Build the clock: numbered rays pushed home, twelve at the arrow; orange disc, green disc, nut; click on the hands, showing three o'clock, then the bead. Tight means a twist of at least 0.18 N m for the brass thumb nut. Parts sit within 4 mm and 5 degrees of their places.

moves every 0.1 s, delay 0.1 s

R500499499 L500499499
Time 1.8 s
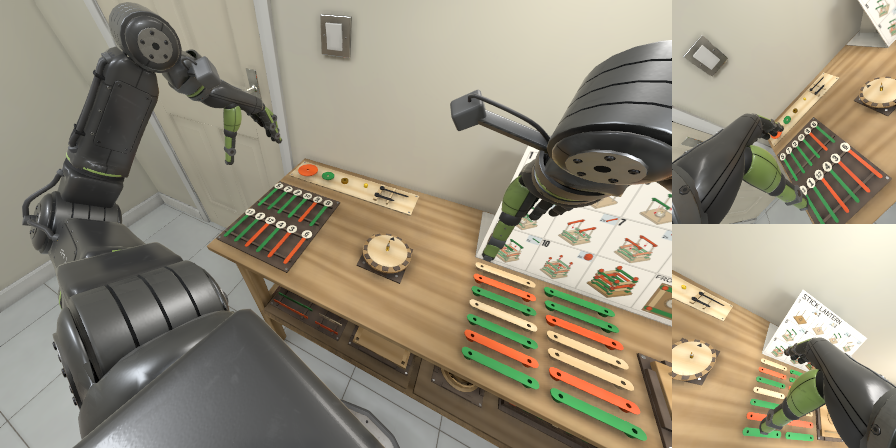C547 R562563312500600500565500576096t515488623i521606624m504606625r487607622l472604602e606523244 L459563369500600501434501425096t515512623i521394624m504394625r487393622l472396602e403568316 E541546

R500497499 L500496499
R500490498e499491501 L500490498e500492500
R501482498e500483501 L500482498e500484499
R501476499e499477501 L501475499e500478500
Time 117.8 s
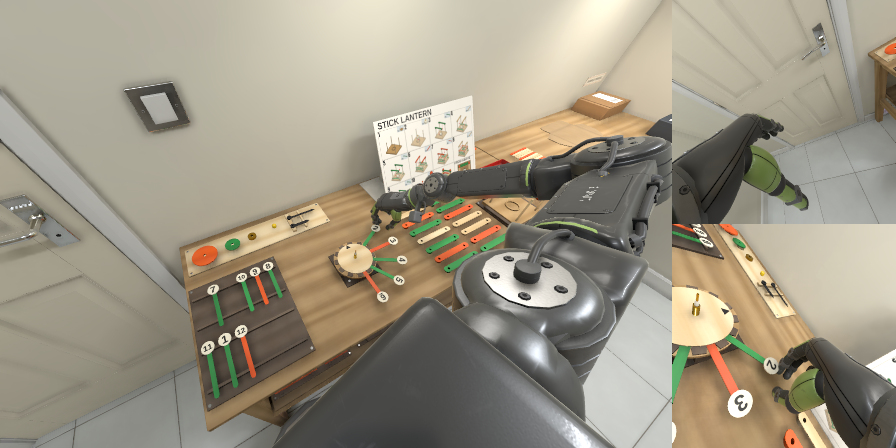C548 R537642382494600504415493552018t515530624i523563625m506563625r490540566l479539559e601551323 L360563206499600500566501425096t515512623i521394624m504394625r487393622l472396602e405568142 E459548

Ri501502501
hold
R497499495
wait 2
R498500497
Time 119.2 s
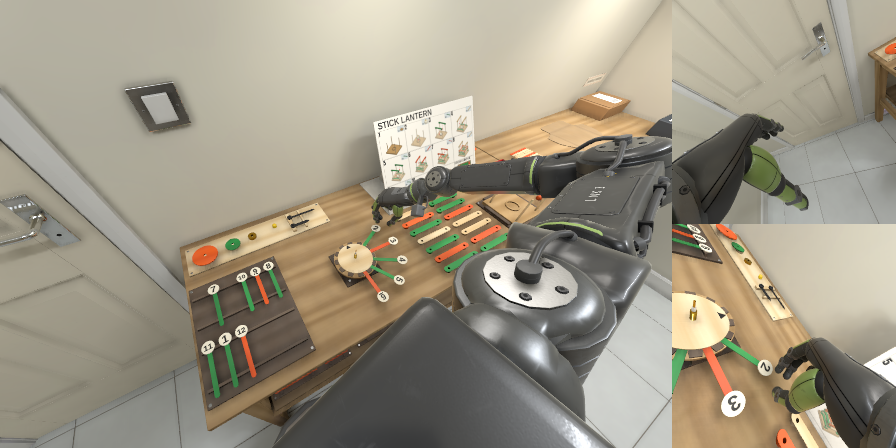C548 R538636383494600504414493551019t515530624i524564626m506563625r490540566l479539559e603550321 L360563206499600500566501425096t515512623i521394624m504394625r487393622l472396602e405568143 E459548

R486472487500496500500
R475479477500492500500
R464489466499489500500
R455496458499486500500
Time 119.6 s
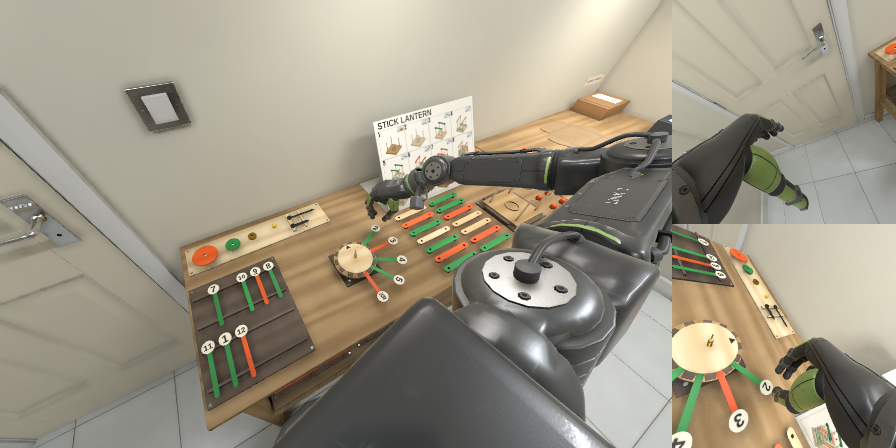C548 R528627373494600503409494541018t515530624i524563626m506563625r490540566l479539559e604548319 L360563206499600500566501425096t515512623i521394624m504394625r487393622l472396602e405568143 E459548

R450498454500485500500
R448499451500484500500
R449499450499484500500
R448499450499484500500
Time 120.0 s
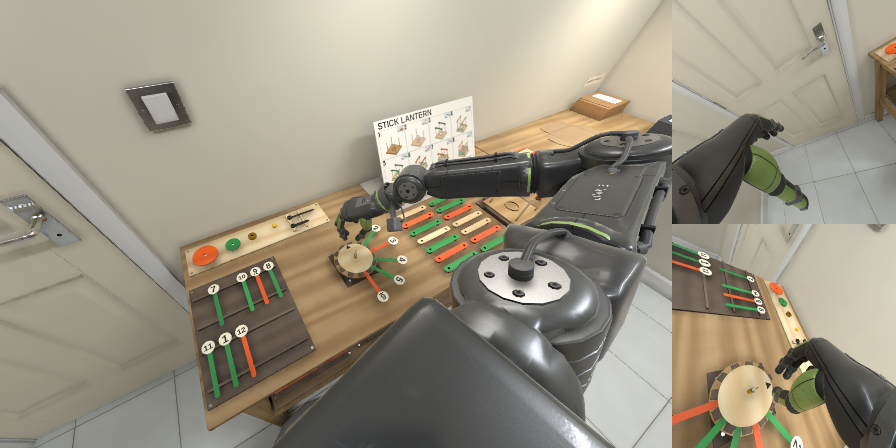C548 R506627352495600501402494518018t515530624i524563626m506563625r490540566l479539559e599551326 L360563206499600500566501425096t515512623i521394624m504394625r487393622l472396602e405568143 E459548

R449500451499484500500
R449499451500484500500e463517530
R450499452500484500500e456515531
R449499452500484501500
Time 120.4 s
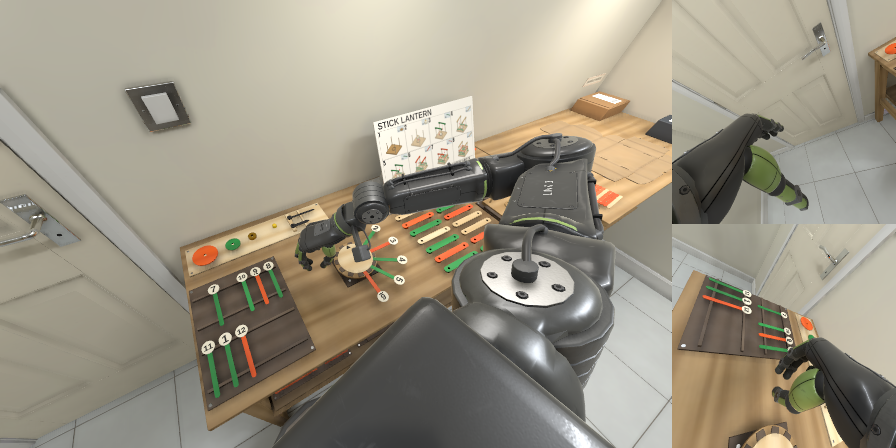C548 R484627330495600500400495494018t515530624i524563626m506563625r490540566l479539559e583559338 L360563206499600500566501425096t515512623i521394624m504394625r487393622l472396602e405568143 E459548

R450500451499484501500
R449500450499484501500
R450501451500484500500e432518517
R451507453500485501500e429518509
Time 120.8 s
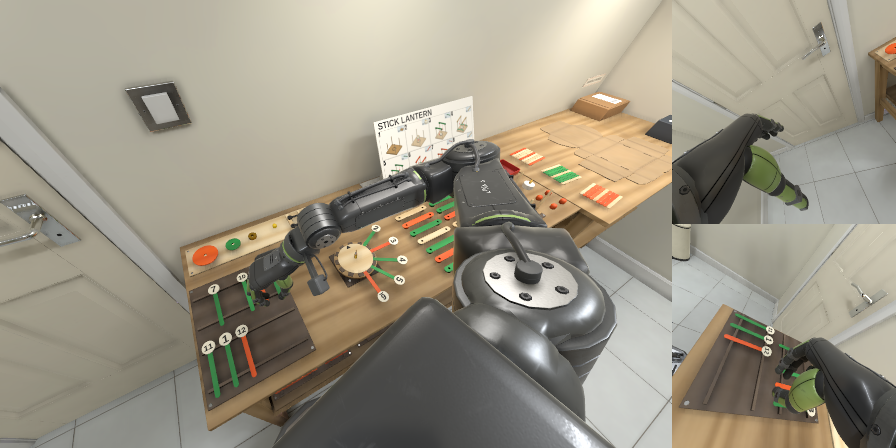C548 R462627308495600498405495470018t515530624i524563626m506563625r490540566l479539559e555568348 L360563206499600500566501425096t515512623i521394624m504394625r487393622l472396602e405568143 E459548

R454515455500485501500e433520501
R464522463500488501500e445521494
R473523472500491501500
R485518484499495501500
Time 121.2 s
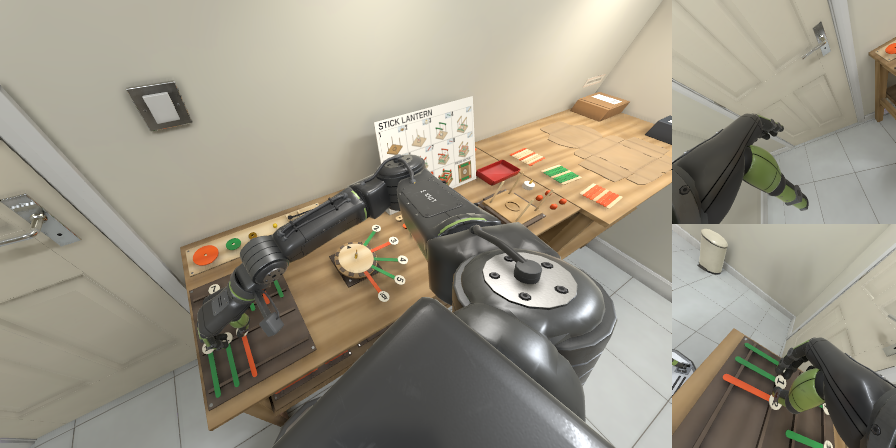C548 R445636291495600498412495453018t515530624i524563626m506563625r490540566l479539559e531576346 L361563206500600500566500425096t515512623i521394624m504394625r487393622l472396602e406568143 E459548

R494510492499497501500
R499504498
hold
hold
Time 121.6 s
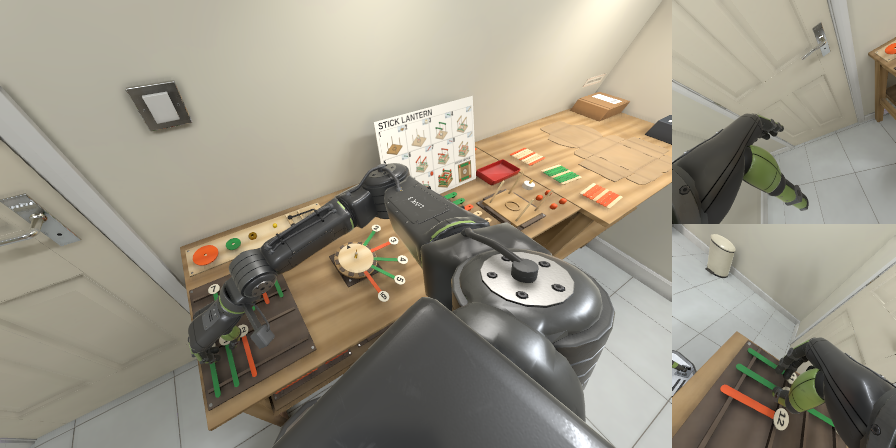C548 R443639289495600497413494451018t515530624i524563626m506563625r490540566l479539559e528578345 L361563206499600500566501425096t515512623i521394624m504394625r487393622l472396602e405568143 E459548

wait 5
R502499500
hold
hold
hold
R502500501
R502502501
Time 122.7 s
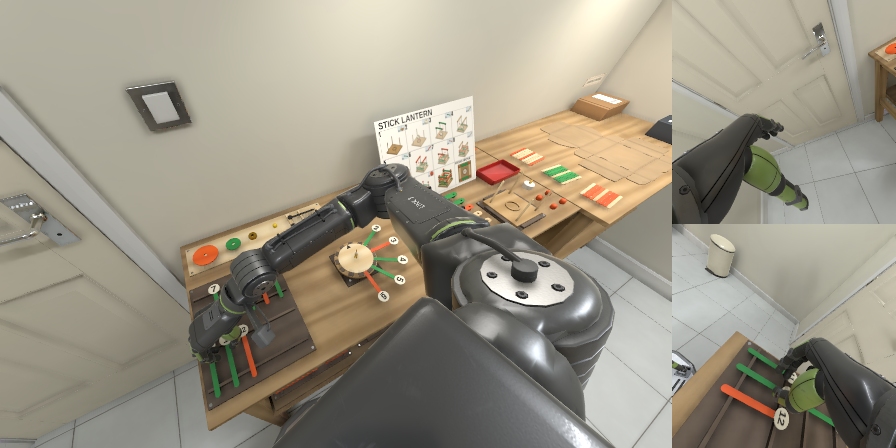C548 R443639290495600497413494451018t515530624i524563626m506563625r490540566l479539559e529578345 L361563206500600500566501425096t515512623i521394624m504394625r487393622l472396602e405568143 E459548

R502507500
R501512500501500500500
R501514500
R501513500
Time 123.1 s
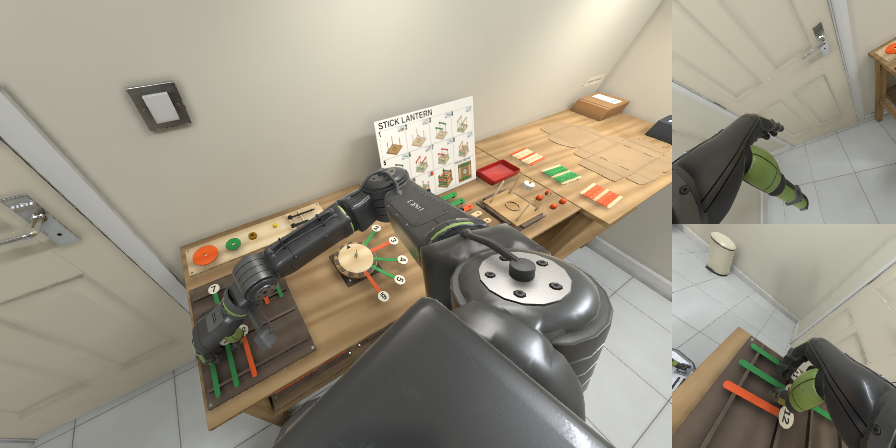C548 R443644290495600498413494451018t515530624i524563626m506563625r490540566l479539559e529580344 L361563206500600500566501425096t515512623i521394624m504394625r487393622l472396602e405568143 E459548

R501508500
R501504500
Rt500504501i500494500m500495500
hold
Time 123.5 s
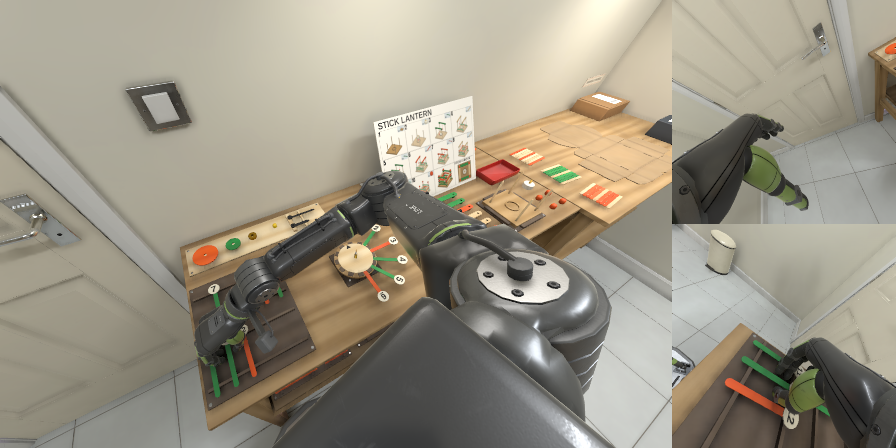C548 R443645290495600498413494451017t515531624i524562626m506562625r490540566l479539559e528581344 L360563206499600500566501425096t515512623i521394624m504394625r487393622l472396602e405568143 E459548

Ri500494500m500495500
Rt500507500i500496500m500496500
Rt501513496i499494498m500495498r500500499l500500499
Rt503527489i497488495m499488494r500500497l500500498
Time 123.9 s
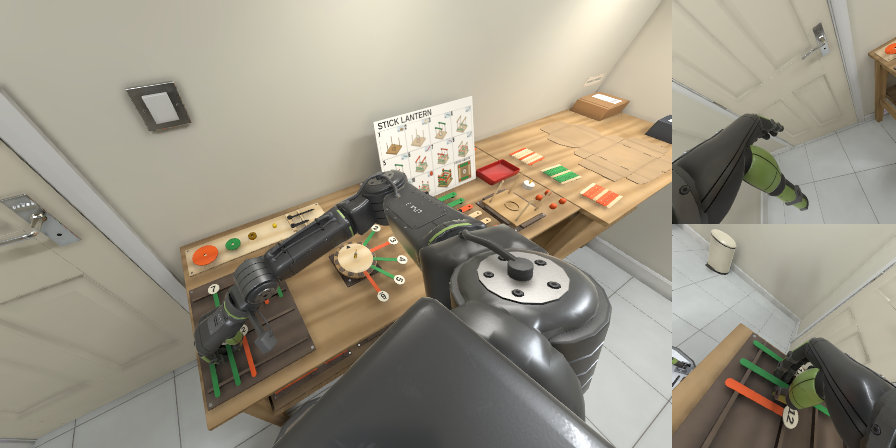C548 R443645290495600498413495451008t515533625i524555626m506556625r490540566l479539559e528581344 L360563206499600500566501425096t515512623i521394624m504394625r487393622l472396602e405568143 E459548

R501505500t500506499i499500500m500499500r500500501l500500501
Rt500504499r500500501l500500501
Rt501511497i499495498m500496498r499500500l501500500
Rt502520493i498489496m499491495r500500497l501500497
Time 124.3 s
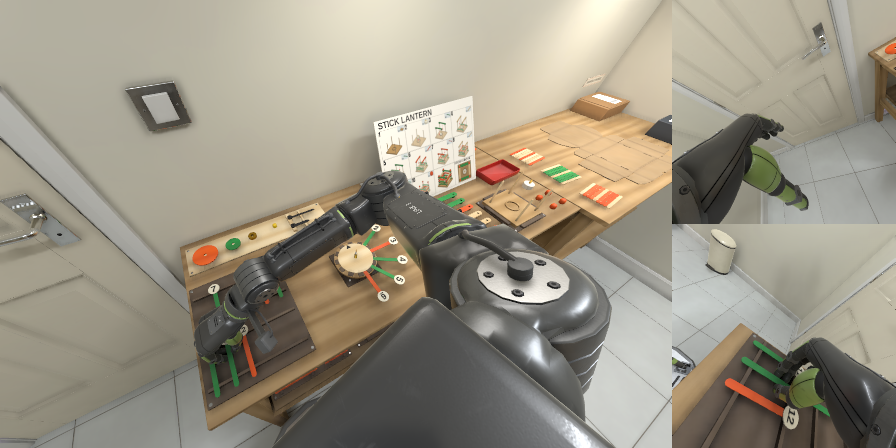C548 R443645290495600498413495451006t515535625i523556625m506556625r490540565l479539559e528581344 L360563206499600500566501425096t515512623i521394624m504394625r487393622l472396602e405568143 E459548

Rt502519493
Ri499491497r500500497l501500497
Rt502518494m500493497r500500497l501500498
R501502500t502517494l500500498
